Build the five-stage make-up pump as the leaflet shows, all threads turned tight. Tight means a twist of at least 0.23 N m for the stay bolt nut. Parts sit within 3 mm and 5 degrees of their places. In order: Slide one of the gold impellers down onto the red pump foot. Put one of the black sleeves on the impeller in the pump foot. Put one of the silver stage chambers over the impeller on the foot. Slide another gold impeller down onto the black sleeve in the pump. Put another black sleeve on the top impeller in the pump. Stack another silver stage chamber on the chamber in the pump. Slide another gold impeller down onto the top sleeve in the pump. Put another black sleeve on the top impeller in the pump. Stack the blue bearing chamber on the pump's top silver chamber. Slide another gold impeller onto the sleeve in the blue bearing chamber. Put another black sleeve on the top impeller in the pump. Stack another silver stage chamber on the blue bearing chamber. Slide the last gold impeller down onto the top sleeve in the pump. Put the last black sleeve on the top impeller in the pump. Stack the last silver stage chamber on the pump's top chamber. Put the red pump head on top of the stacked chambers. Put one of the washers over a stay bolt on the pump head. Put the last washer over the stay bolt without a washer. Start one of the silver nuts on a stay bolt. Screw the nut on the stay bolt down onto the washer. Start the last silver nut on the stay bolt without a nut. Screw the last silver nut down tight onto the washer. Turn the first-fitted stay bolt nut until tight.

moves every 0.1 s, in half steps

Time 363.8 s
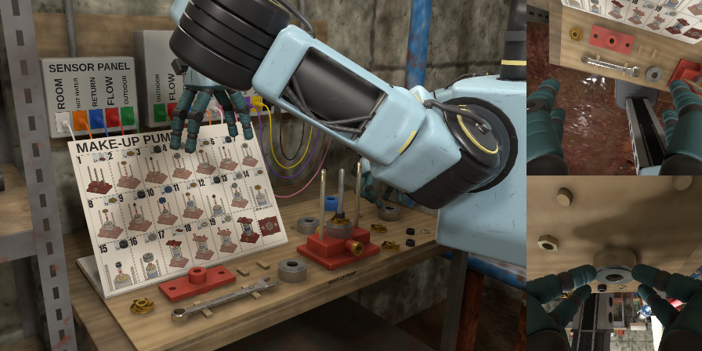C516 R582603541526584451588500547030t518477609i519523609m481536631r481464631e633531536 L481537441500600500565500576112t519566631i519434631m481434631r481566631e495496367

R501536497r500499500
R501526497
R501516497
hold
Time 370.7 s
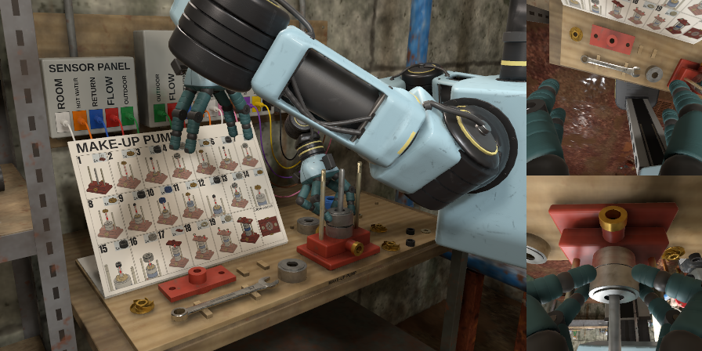C516 R540590487532584456582500558030t518477609i519523609m481533632r481466632e596525527 L481538441500600500565500576112t519566631i519434631m481434631r481566631e495496367

R502492499
R502482499
R502476499
R502476499
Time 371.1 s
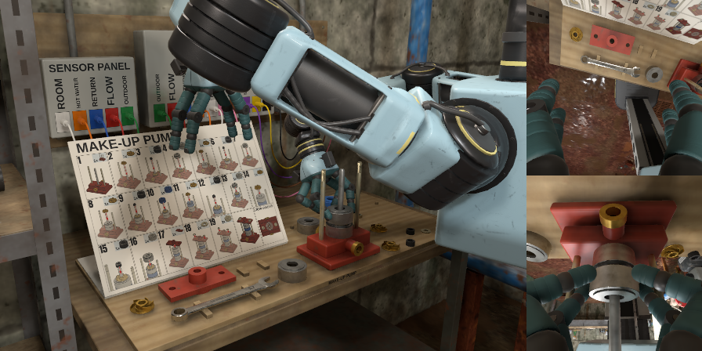C516 R540588487532584456582499558030t518477609i519523609m481533632r481466633e596524527 L481538441500600500565500576112t519566631i519434631m481434631r481566631e495496367

R504482498
hold
hold
hold
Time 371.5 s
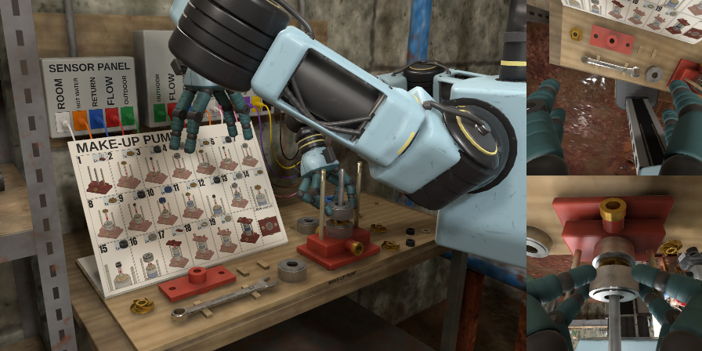C516 R540586487531584456582499557030t518477609i519523609m481533632r481466633e596523527 L481538441500600500565500576112t519566631i519434631m481434631r481566631e495496367

hold
R502506499
R502516499498500501500
R502522499
R502522499
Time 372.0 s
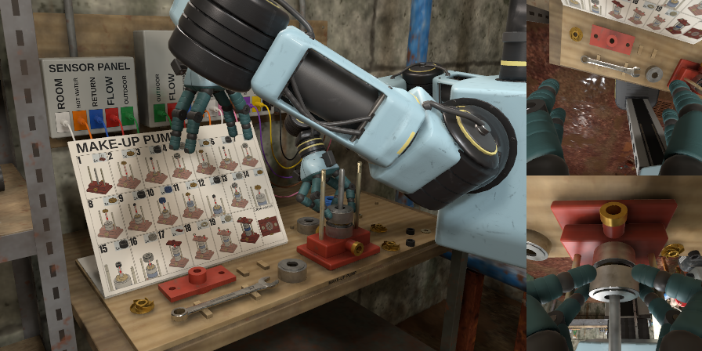C516 R540589487531584455582500558030t518477609i519523609m481533632r481466633e596524527 L481538441500600500565500576112t519566631i519434631m481434631r481566631e495496367

R502516499
hold
hold
hold
Rm500504500r500496500
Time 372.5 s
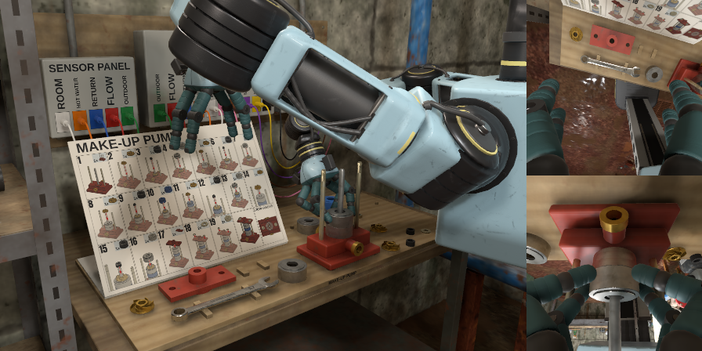C516 R540590487531584455582500558030t518477609i519523609m481534632r481466633e596525527 L481538441500600500565500576112t519566631i519434631m481434631r481566631e495496367

Rm500507500r500493500
Rm500509500r500491500
Rm500508499r500491499
hold
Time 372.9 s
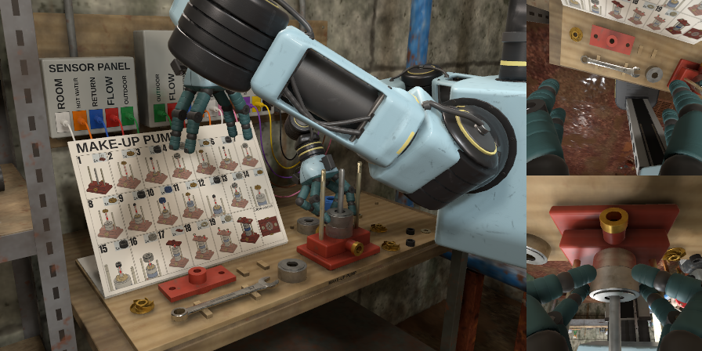C516 R540590487531584455582500557030t518477609i519523609m481538632r481462632e596525527 L481538441500600500565500576112t519566631i519434631m481434631r481566631e495496367

hold
hold
R505498496
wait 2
R497482508m500499501r500501501 L490518493500494500500t500494500i500506500m500506500r500494500
R487464521m500499500r500501500 L475540489500486500500t500488500i500512500m500512500r500488500
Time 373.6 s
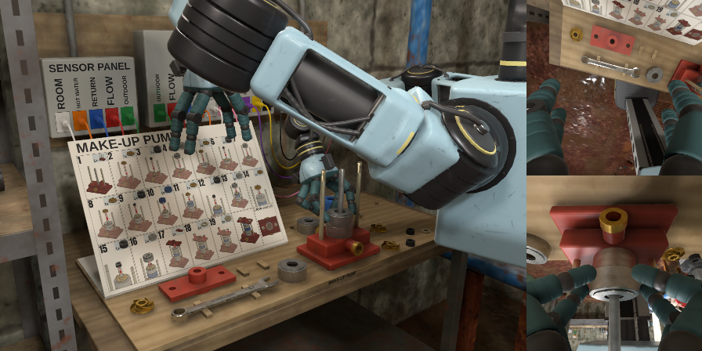C516 R540589488531584455582500558030t518477609i519523609m481538632r481461632e596525527 L480539441500600500564500577110t519563631i519437631m481437631r481563631e495497366

R482448534503502501500t500499500i500501500m500501500r500499500 L455572482500476500500t500488500i500512500m500512500r500488500
R482448545503508501500t500488509i500512509m500507500r500493500 L438596479500468500500t500489500i500511500m500511500r500489500
R499460564506524504500m500506499r500494499 L429612477501462502500t500489500i500511500m500511500r500489500
R522474584511544506500m500503497r500498497e570474530 L426620476501460502500t500489500i500511500m500511500r500489500e483540492
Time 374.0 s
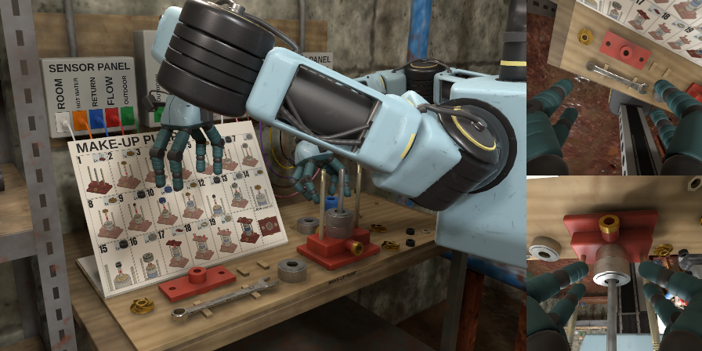C516 R537582496527585455586500551049t519467616i519532616m481543632r481457632e597522527 L469555437501600500549500587081t519548631i519450631m481450631r481550631e492503364

R546488604519562509500m500497491r500503491 L425620474501458502500t500489500i500511500m500511500r500489500
R560496618524574509500m500493488r500507487 L427620473501458502500t500489500i500511500m500511500r500489500
R568500625525580507500m500493488r500506488 L427620473499458503500t500490500i500511500m500511500r500489500e480558504
R568502625526584504500 L427622473499460503500t500496500i500509500m500509500r500491500e481558511
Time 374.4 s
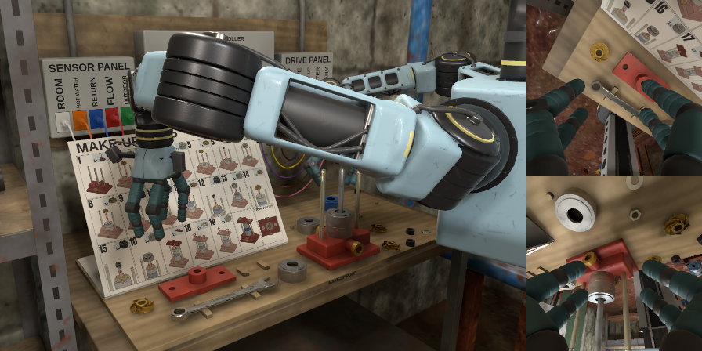C516 R546581516504591460599500511053t519465617i519535618m481536620r481464620e617518534 L457575433501600500526500596056t519535631i519463631m481463631r481537631e489510364

R566502626526584500500m500499496 L427620473501460502500t500496500i500505500m500505500r500495500e482552519
R565502624526582495500m500500499 L430614474501462502500t500497499i500504499m500504499r500496499
R568502625525582491500 L445596480502470504500t500488498i500515497m500515497r500485497
R567502623524582490500 L465576485500480504500t500496499i500507499m500507499r500493499
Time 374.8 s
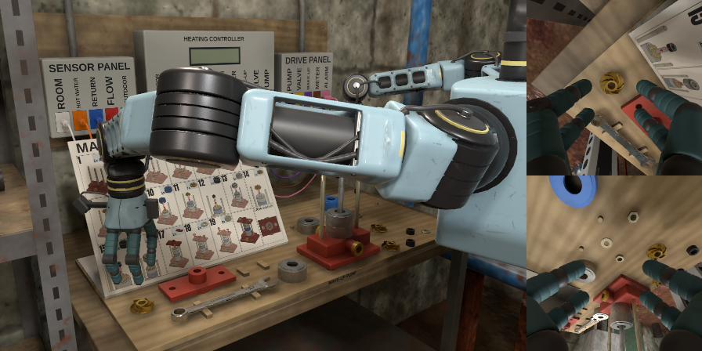C516 R556582537490596475593500464053t519465617i519535618m481535618r481465618e635518535 L446594429501600500506500600040t519528630i519472630m481472630r481528630e487518367

R570502625523582488500 L483546492t500502500i500499500m500499500r500501500
R570502625521582484500e534494494 L494520496501496502500
R570502625521582482500 Lt500504501i500494501m500494501r500506501
R567502623517582479500
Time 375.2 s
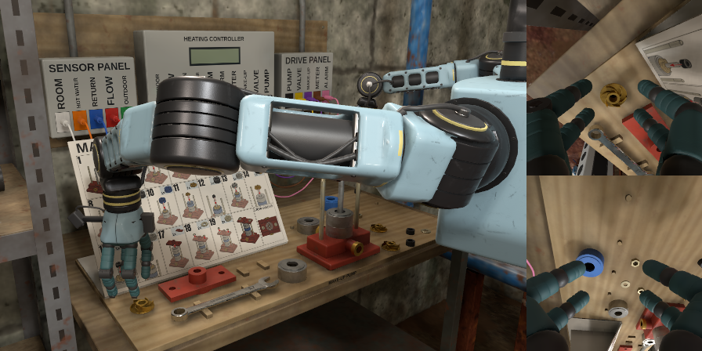C516 R568582558490599491566500425053t519465617i519535618m481535618r481465618e643518534 L445598429500600500504500600048t519532631i519469631m481469631r481532631e486520368

R565502620515580480500
R560502611512574482500e483508505
R551502591509560485500
R539500568506546489500
